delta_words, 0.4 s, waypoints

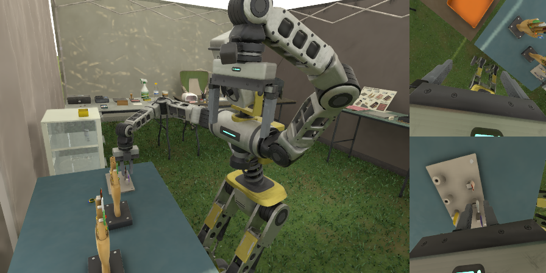R -340 561 1032, 0 100 0, 89 0 45, 26. L 73 134 468, 0 100 0, -78 0 63, 110. Base. Camera 612, 2 33 94, 100 -5 0

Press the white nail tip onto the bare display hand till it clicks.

R right 0 tipaway 0 close 26 L right 0 B500500500
